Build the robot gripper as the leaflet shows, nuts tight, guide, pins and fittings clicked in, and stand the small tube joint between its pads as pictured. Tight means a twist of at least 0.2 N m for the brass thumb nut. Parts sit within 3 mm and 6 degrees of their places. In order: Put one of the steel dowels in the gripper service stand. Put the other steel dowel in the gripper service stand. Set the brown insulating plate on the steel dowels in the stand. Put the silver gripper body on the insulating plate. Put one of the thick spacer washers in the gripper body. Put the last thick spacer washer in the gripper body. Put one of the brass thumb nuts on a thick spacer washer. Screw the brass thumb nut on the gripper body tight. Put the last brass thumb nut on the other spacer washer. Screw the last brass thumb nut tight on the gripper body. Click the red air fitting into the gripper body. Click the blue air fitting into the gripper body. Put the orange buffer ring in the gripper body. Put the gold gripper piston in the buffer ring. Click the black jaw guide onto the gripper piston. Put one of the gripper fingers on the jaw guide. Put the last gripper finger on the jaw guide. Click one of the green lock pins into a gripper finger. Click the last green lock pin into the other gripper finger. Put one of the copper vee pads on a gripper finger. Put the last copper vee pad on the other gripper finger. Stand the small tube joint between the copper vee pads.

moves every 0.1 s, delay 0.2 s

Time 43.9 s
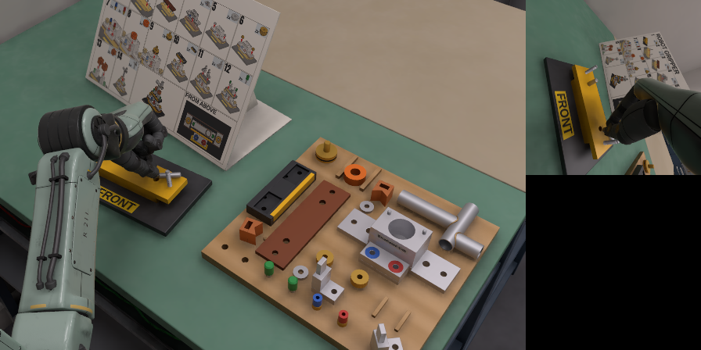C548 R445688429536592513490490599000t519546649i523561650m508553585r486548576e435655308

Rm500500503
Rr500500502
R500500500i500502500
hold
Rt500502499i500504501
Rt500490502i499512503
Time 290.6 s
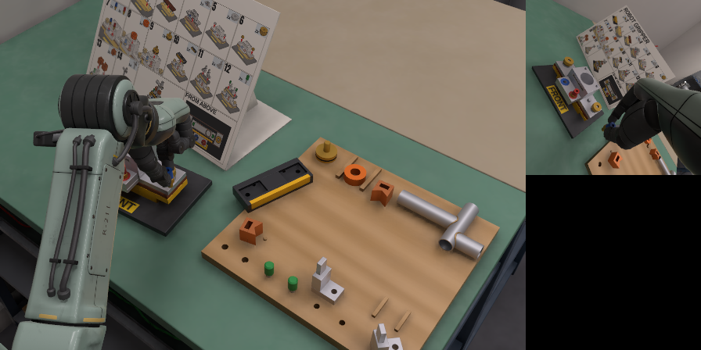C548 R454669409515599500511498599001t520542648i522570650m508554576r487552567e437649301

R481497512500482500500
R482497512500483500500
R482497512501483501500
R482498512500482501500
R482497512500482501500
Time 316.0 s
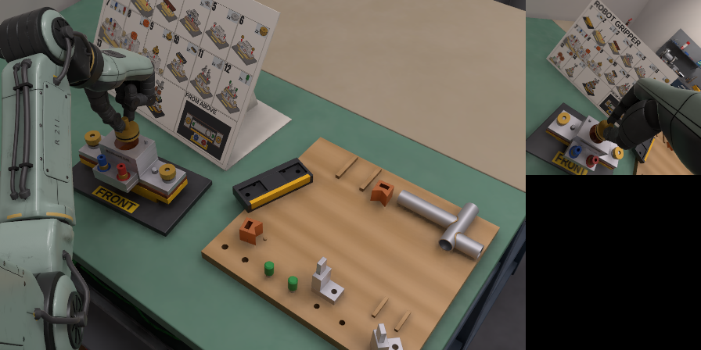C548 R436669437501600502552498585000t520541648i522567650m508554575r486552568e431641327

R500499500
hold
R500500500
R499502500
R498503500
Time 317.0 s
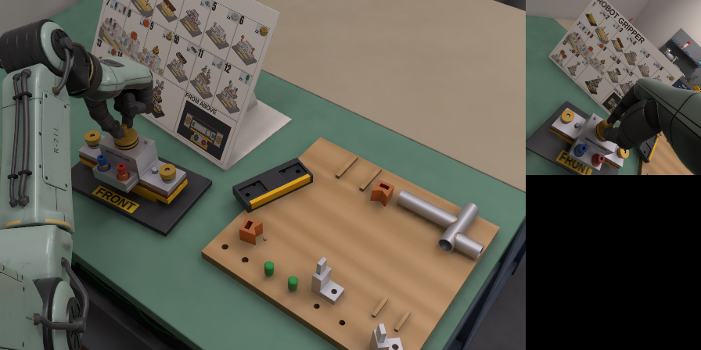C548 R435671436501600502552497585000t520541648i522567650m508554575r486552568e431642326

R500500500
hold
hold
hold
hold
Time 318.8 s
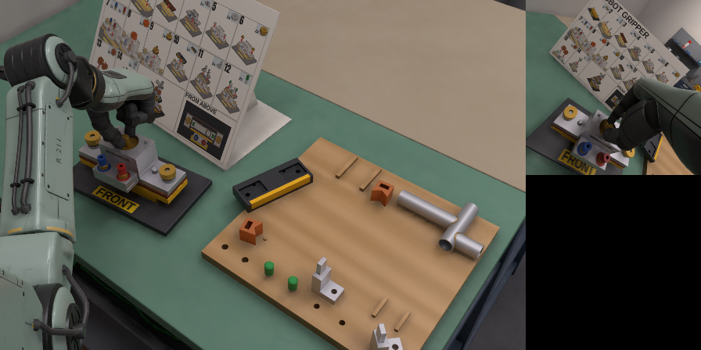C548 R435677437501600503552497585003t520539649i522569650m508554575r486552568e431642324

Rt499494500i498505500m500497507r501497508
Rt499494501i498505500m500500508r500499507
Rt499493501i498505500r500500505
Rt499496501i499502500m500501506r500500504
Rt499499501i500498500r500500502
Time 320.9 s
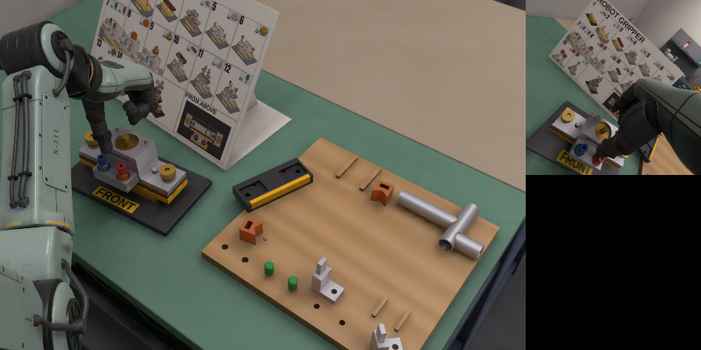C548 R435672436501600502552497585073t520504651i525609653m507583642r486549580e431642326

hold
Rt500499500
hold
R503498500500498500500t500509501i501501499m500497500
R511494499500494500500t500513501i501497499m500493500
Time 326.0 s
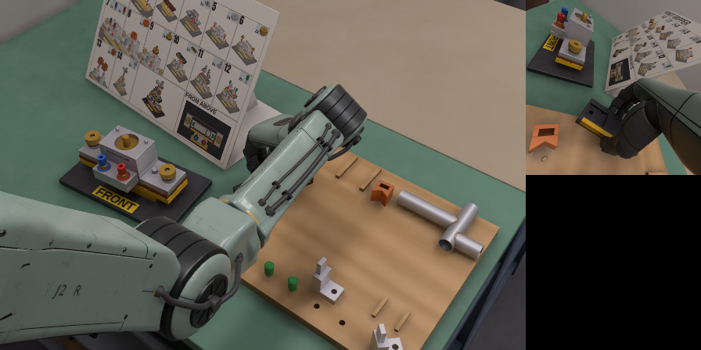C548 R496698429500600500448500586047t520524648i531590650m508590650r486548577e468632335

Rr500500497
Rr500501497
hold
R500499500r500501497
R500497500
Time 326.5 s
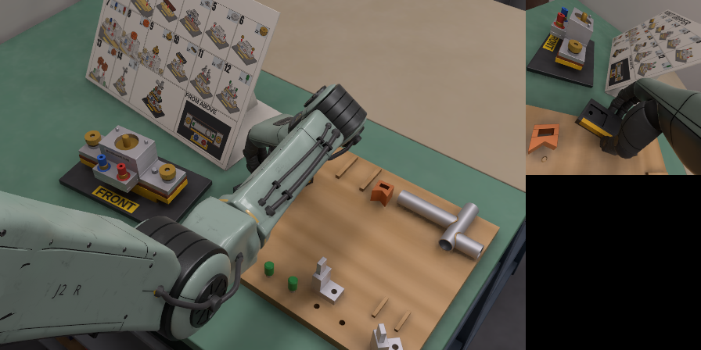C548 R496698429500600500449500586046t520524648i531589650m509589650r486549572e468632335

R500494500r500501497
R500491500
R499488500
R495478500500502500500t503531492r500501499
R490467501501505500500
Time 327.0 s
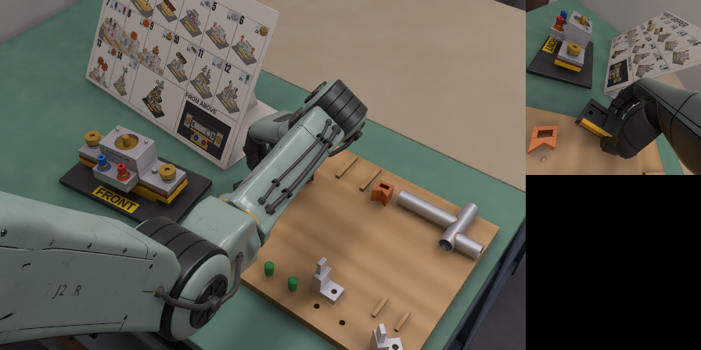C548 R496696429500600500449500586046t519524648i531589650m509589650r486550568e468632334

R483460502500508500500
R476459502500512500500
R470469503500515500500
R466481504500517501500
R464487505500518501500
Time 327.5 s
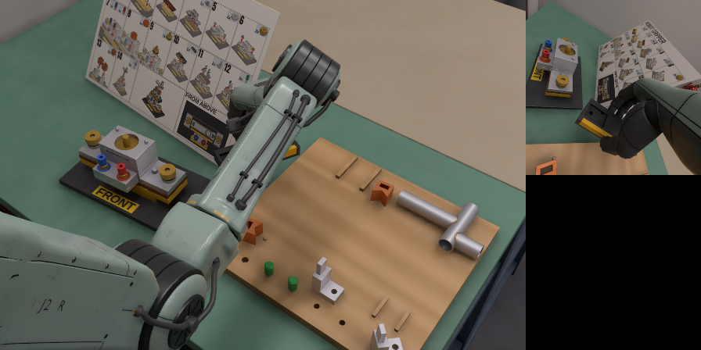C548 R487678430500600501463499593046t519524648i531589650m509589650r486551567e462636331

R464489505500519500500
R464489504500519500500
R463490503500518500500
R463491504500518500500
R463492504500518500500
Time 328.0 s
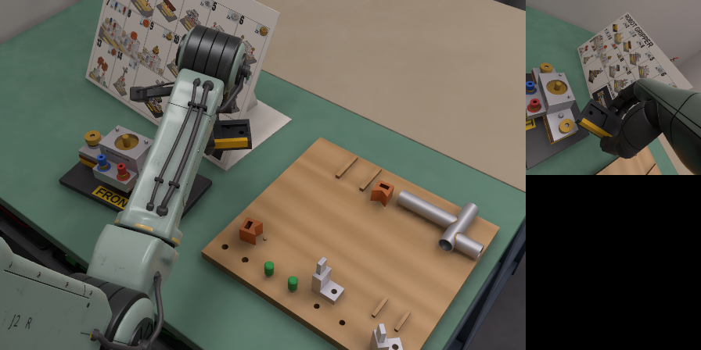C548 R468671432500600501497499600046t519524648i531589650m509589650r486551567e449641325

R464493504500518500500t504532492i498485497
R464496504500519500500
R464499504499519500500
R464501504500518500500
R468504504500516500500
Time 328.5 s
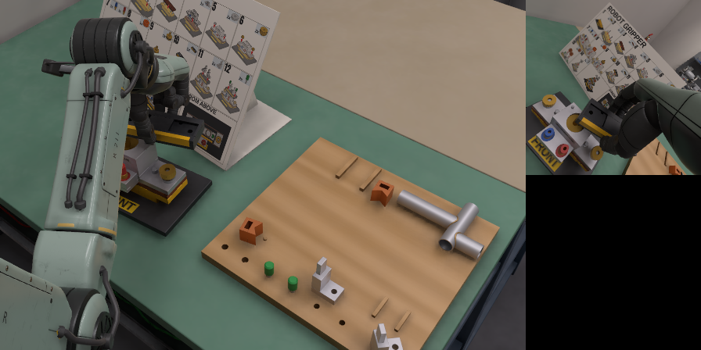C548 R450668435500600500529499596046t520524649i531589650m509589650r486551567e439643324

R474505503500513500500
R486503501
hold
R501499500500500501500
hold
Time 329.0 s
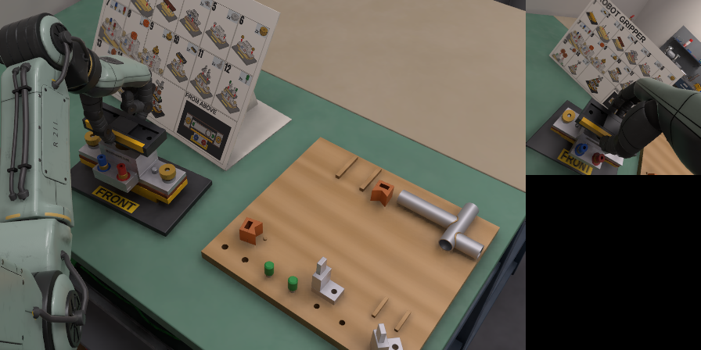C548 R435671437501600500553500585046t520524649i531589650m509589650r486551567e431641327

hold
R499500499499500499500
R498502499499499498500
R498503499
R500503499
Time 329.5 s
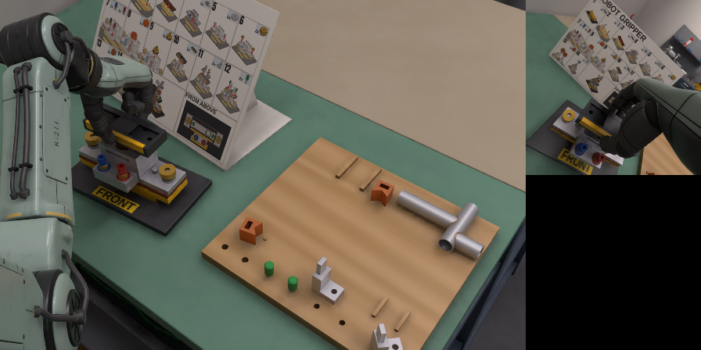C548 R435671437501600499553500585046t520524649i531589650m509589650r486551567e431641328

R500503500
R500503500
hold
hold
hold
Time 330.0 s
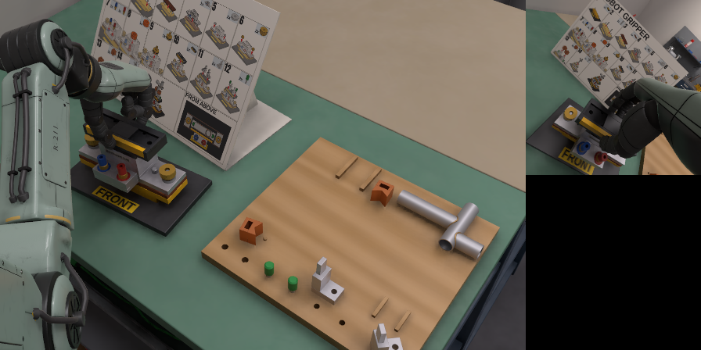C548 R434674437502600499552500585046t520524649i531589650m509589650r486551567e431641327

hold
R500501500t502531491m499484495
R500503500
R500503499
R500502500
R500502500
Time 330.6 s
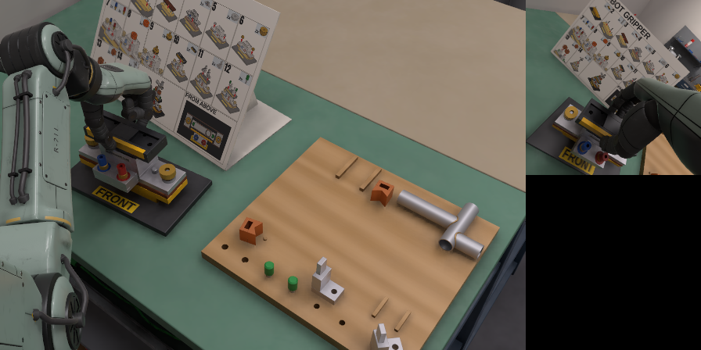C548 R434675436502600499552500585046t520524649i531589650m509589650r486551567e431641327

R500504500
R500506500
R500507500
R500507500
R500507500
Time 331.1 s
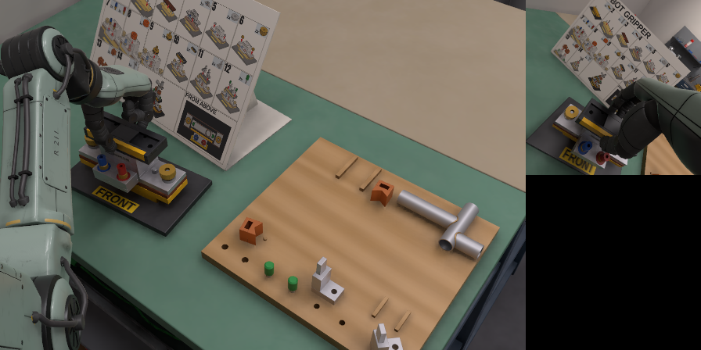C548 R434676437502600500552499585046t520524648i531589650m509589650r486551567e431642327

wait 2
R500504500
R500501500
R500498500
R500495500
hold
R500495500
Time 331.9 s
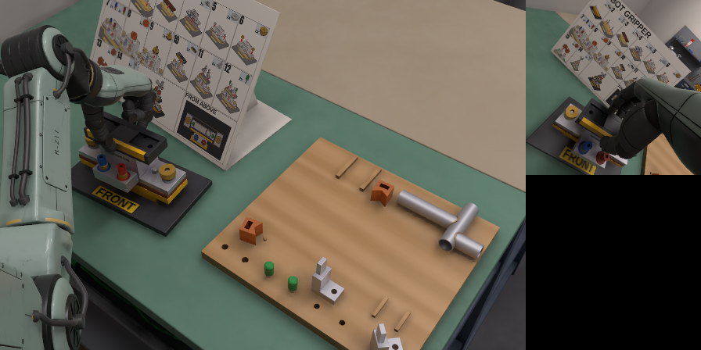C548 R434675437502600499552500585046t520524648i531589650m508589650r486551567e431642327

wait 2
R500497500
R500500499t501524495i499488498m499488497
Rt500508499i500496500m500496499
Rt500499500i500501500m500501500
hold
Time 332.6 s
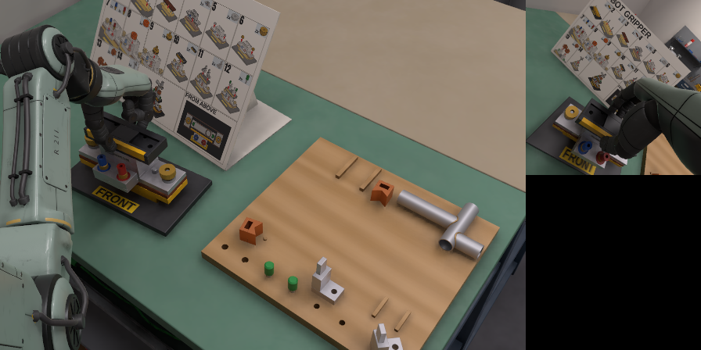C548 R434675437502600499552500585046t520524648i531589650m508589650r486551567e431642326

Ri500501500m500501500
Rt500500499i500501500
Rt500498500i500503500m500503500
Rt500493500i500507499m500506499r500499503
Rm500507499r500498507
Ri500503500m500503500r500497508
Rt500499500r500499507
Ri500499500r500500505
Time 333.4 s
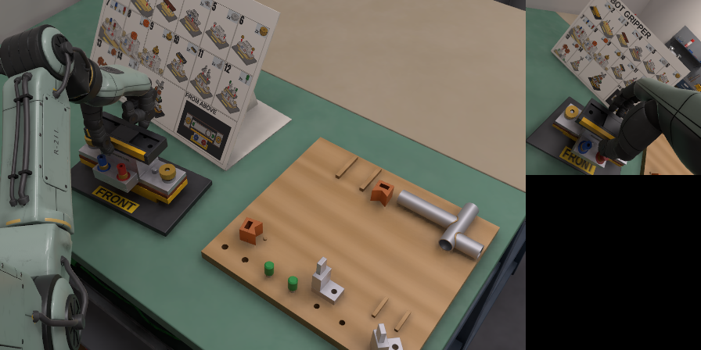C548 R434675436502600499552500585062t520516648i531597649m509597650r486550571e431642326

Ri500499500
Rr500500502
hold
R500499500
R500493500
R500485500
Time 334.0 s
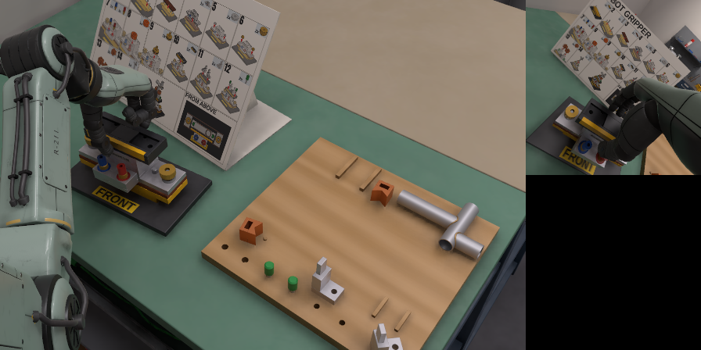C548 R434675436502600499552500585063t520515648i531597650m509597650r486549579e431642326

R500482500
R500483500
R500490500
hold
hold
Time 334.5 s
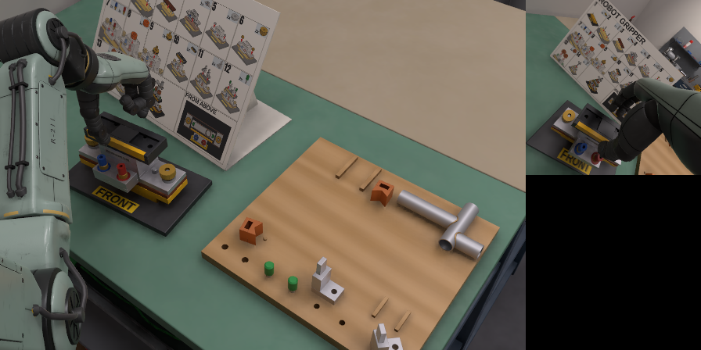C548 R434668436502600499552500585063t520515648i531597650m509597650r486549579e431641328

hold
Rt500497501i499504501m499494498
Rt500489502i496514502m498478487
Rt500479501i493520501m498463466
Rt500478499i491521498m500464451
Rt500484497i493513496m500482459
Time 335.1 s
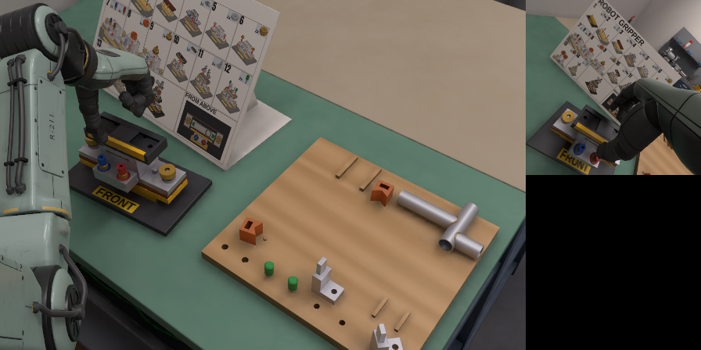C548 R434668436502600499552500585066t520511649i529603651m507587646r486549579e431641329

Ri497506498m501494477
Ri498504499m501499490
hold
hold
hold
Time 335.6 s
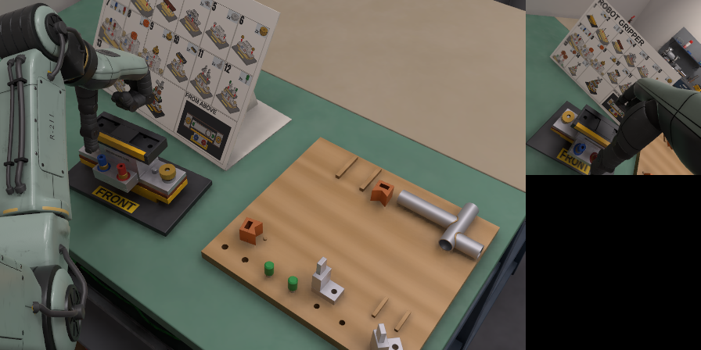C548 R434668436502600499552500585082t519487647i520624649m508553590r486549579e431641329

hold
R505497497500501500500t500506501i500493502
R510495493t500509501i500489502
R516496488t500511501i500488501
R522498484500501500500t500511500i500489500
R527500481t500511500i500490500
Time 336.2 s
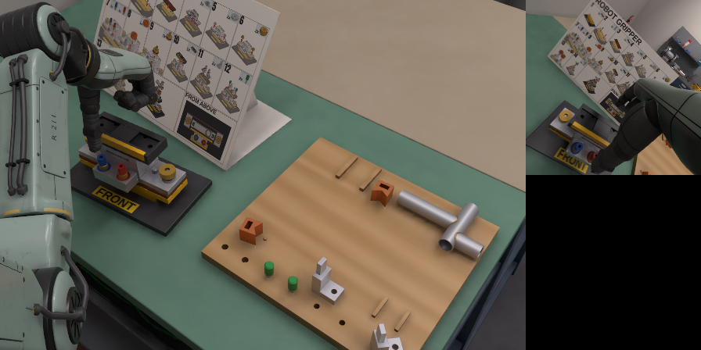C548 R436667435502600499553500585074t520493648i520618650m508553589r486549579e431641328

R529501479500501500500t500510500i500490500
R530503479500502500500t500510500i500490500
R530504479t500511500i500490500
R529505479t500511500i500489500
R529505479500501500500t500510500i500489500
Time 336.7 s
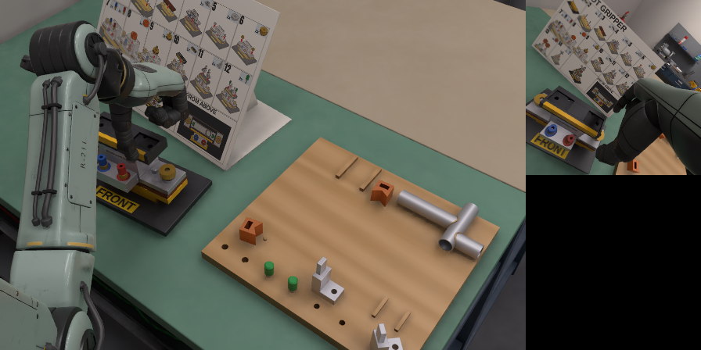C548 R451667424501600500555500584048t520509649i520601650m508553589r486549579e436645318

R530505478500502500500t500510500i500489500
R530505478t500509500i501489500
R529505479499501500500t500509500i500495500
R529505479499502500500t500508500i500495500
R530505479500502500500t501505499i501492499m500500499r500500499
